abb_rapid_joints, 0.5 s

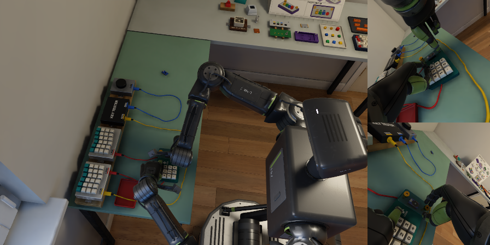R joints 100 22 -117 105 86 -104 167, 423 -172 48, -1 -4 -100, 7 -100 4, 22, tips 15 28 124, 23 65 125, 6 65 125, -10 40 66, -22 39 60. L joints 50 7 -47 76 68 -74 -41, 498 -69 12, 0 -10 -99, -6 99 -10, 0, tips 33 -78 94, 29 -110 121, 6 -40 64, -10 -38 59, -22 -38 55. Torso joints 407. Base. Camera 379 390 1140, 3 -55 -84, -99 -12 4
T_ROB_R: MoveAbsJ [100.2,21.9,-116.8,105.3,85.6,-103.9,167.0], vmax, fine, tool0;
T_ROB_R: g_MoveTo 21.6;
T_ROB_R: Set_thumb [14.5,28.3,124.3];
T_ROB_R: Set_index [23.3,64.8,125.0];
T_ROB_R: Set_middle [5.9,65.0,125.2];
T_ROB_R: Set_ring [-9.8,40.0,66.0];
T_ROB_R: Set_little [-21.5,38.8,59.8];
T_ROB_L: MoveAbsJ [50.4,7.5,-47.0,75.8,68.5,-74.5,-41.2], vmax, fine, tool0;
T_ROB_L: g_MoveTo 0.0;
T_ROB_L: Set_thumb [33.1,-78.1,94.4];
T_ROB_L: Set_index [28.7,-110.4,120.9];
T_ROB_L: Set_middle [5.7,-40.1,64.4];
T_ROB_L: Set_ring [-10.1,-37.7,58.6];
T_ROB_L: Set_little [-22.2,-37.8,54.5];
Set_torso [407.2];
Set_base [0.0,0.0,0.0];

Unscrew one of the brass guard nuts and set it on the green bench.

T_ROB_R: MoveAbsJ [100.3,21.9,-116.8,105.2,85.5,-103.8,166.9], vmax, fine, tool0;
T_ROB_R: g_MoveTo 12.1;
T_ROB_R: Set_thumb [14.5,33.3,124.3];
T_ROB_R: Set_index [23.3,60.8,125.0];
T_ROB_R: Set_middle [6.0,60.0,125.2];
T_ROB_R: Set_ring [-9.9,39.9,65.9];
T_ROB_R: Set_little [-21.3,38.8,59.8];
T_ROB_L: MoveAbsJ [50.6,7.3,-48.1,75.2,67.1,-75.0,-40.7], vmax, fine, tool0;
T_ROB_L: Set_thumb [33.0,-78.9,94.5];
T_ROB_L: Set_index [26.7,-98.4,123.9];
T_ROB_L: Set_ring [-10.2,-37.6,58.9];
T_ROB_L: Set_little [-22.0,-37.9,54.4];
